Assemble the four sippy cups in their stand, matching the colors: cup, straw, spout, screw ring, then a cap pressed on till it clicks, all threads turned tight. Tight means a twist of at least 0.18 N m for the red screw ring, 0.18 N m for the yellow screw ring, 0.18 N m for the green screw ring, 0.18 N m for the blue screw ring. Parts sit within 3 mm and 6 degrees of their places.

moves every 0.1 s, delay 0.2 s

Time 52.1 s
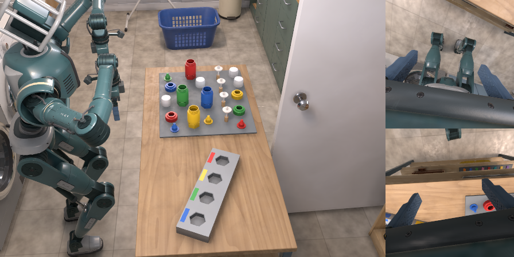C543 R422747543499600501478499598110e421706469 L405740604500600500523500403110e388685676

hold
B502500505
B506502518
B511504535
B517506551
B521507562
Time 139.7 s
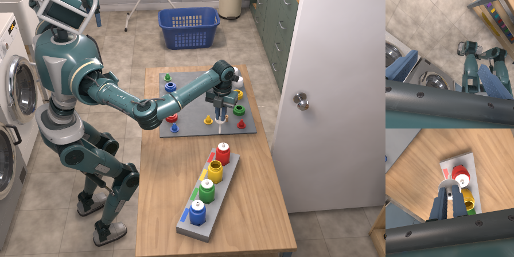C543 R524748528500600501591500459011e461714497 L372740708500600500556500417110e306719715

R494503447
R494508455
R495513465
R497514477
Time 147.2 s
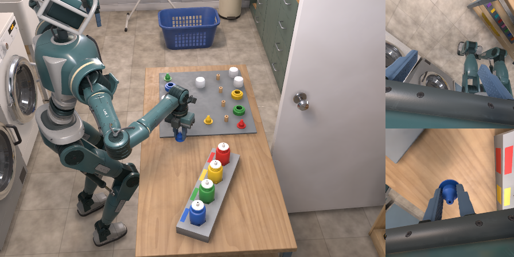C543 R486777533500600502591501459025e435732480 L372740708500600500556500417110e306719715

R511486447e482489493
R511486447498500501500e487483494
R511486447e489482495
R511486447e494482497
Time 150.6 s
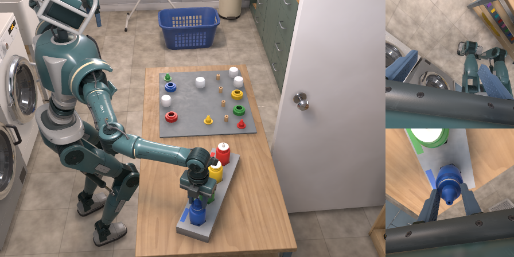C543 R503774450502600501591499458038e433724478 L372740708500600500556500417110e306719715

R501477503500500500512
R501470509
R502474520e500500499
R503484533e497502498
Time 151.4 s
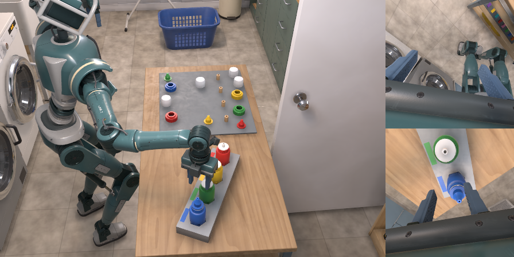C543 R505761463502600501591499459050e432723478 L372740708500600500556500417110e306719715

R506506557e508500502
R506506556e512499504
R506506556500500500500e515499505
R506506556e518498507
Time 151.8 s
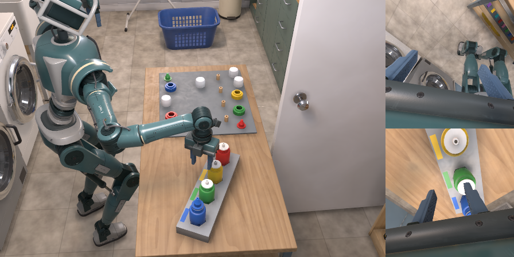C543 R507762487501600501591499459050e433724478 L372740708500600500556500417110e307719715

R506505557e521498509
R505505556e523498512
R505506555e525499514
R505507555
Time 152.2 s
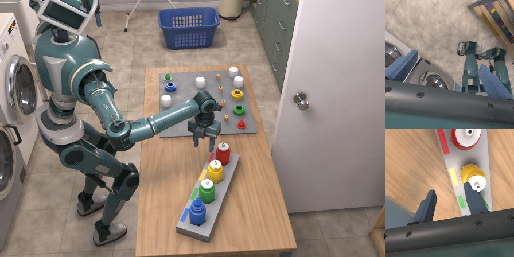C543 R509764511501600500591499459050e440723481 L372740708500600500556500417110e306719715

R506510555
R505514555
R505518553
R505520552
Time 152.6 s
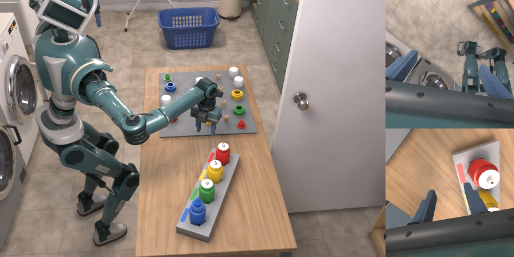C543 R511767534500600500591500458050e452723489 L372740708500600500556500417110e306719715

R505521552e528501528
R505521552e527501531
R505520552e526501534
R505521552e524504537
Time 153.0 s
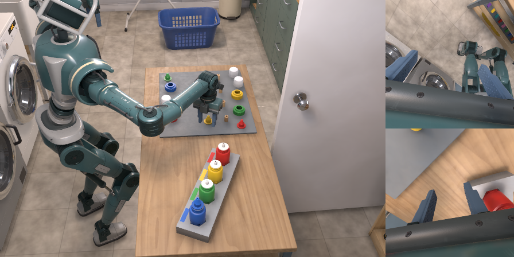C543 R513775556500600500591500458050e464723500 L372740708500600500556500417110e306719715

R505519548e521507537
R504518541
R502514531
R501509520
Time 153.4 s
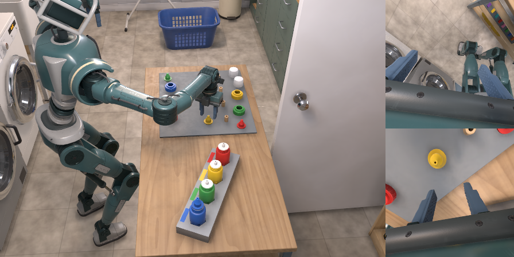C543 R516784578500600500591500458050e474725515 L372740708500600500556500417110e306719715

R501505511
hold
hold
hold
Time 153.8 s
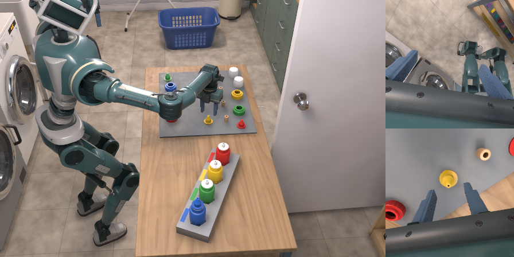C543 R516788588500600500591500458050e478727523 L372740708500600500556500417110e306719715

R500507500
R500516501
R499524501500499500500
R499525500500499500483
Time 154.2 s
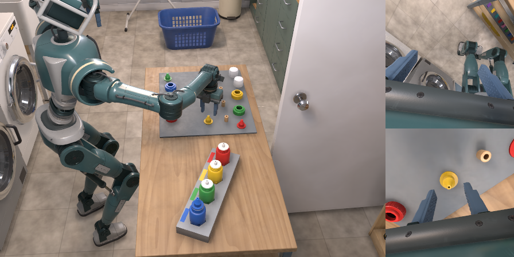C543 R516789588500600500591500458050e478728524 L372740708500600500556500417110e306719715

R500521500
R500514500501500500474
hold
hold
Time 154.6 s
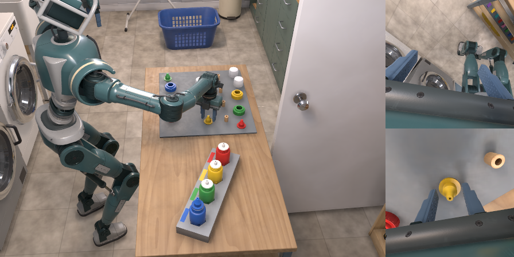C543 R516799588500600500591500459040e478731525 L372740708500600500556500417110e306719715

hold
hold
R501491498500500500496
R501482494
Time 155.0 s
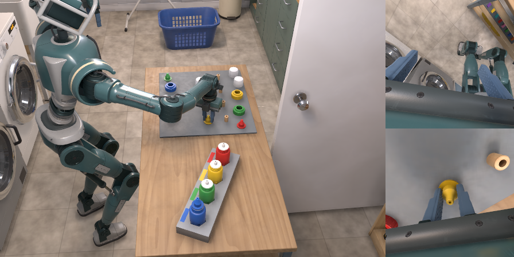C543 R516801588500600501591500459025e478732525 L372740708500600500556500417110e306719715

R501475484
R501472473
R502471463
R502473457
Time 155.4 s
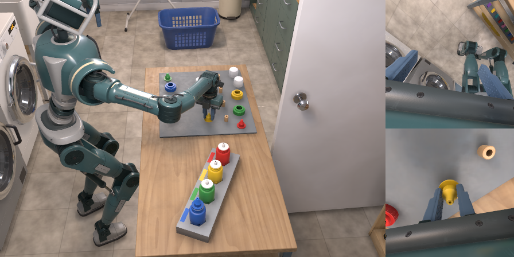C543 R517793584500600501591500459025e477729521 L372740708500600500556500417110e306719715

R503474453499501500500
R503474452
R502474453
R502474453
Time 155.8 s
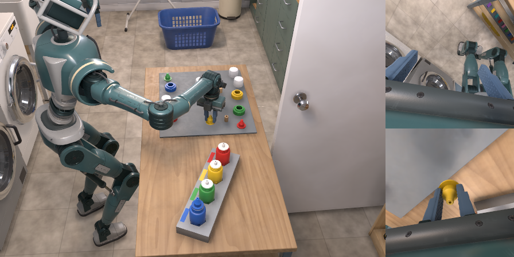C543 R518781565501600501591500458025e470725508 L372740708500600500556500417110e306719715

R503474453
R503476452
R503480451
R503486449499500501500
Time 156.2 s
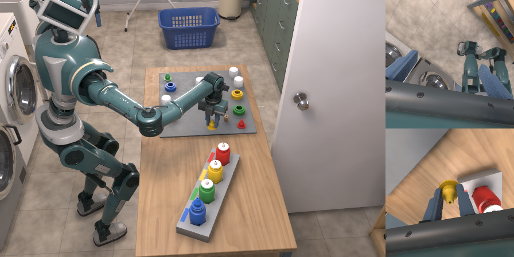C543 R518770545501600501591500459025e462723497 L372740708500600500556500417110e306719715

R503492447
R503497446
R502500446
R502501448
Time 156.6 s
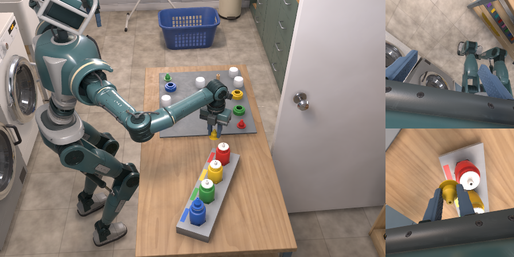C543 R520765523500600501591500459025e454723490 L372740708500600500556500417110e306719715

R502503455
R502504463
R502504474
R501504484
